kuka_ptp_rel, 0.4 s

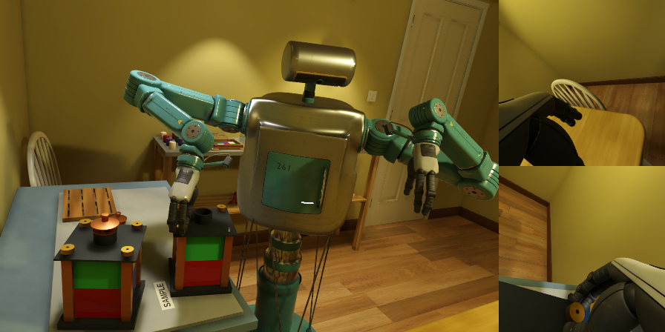R joints 125 57 -125 124 58 -62 81, 495 -252 980, -1 -1 -100, 100 -7 -1, 25, tips 14 26 124, 24 65 125, 7 67 126. L joints 61 65 -17 143 76 -109 58, 379 285 1100, 0 0 -100, -100 0 0, 96, tips 15 12 123, 21 -106 124, 4 -106 125. Torso joints 288. Base. Camera 1240 -11 1384, -95 -12 -29, -16 98 11

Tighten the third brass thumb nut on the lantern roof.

R: PTP_REL {A1 1.40, A2 5.40, A3 -2.20, A4 -8.26, A5 26.26, A6 19.74, A7 -57.02}
R: GRIP(24.7)
L: PTP_REL {A1 0.38, A2 -0.13, A3 -0.03, A4 0.01, A5 0.19, A6 -0.28, A7 0.12}
SET_torso({t1 -0.9})
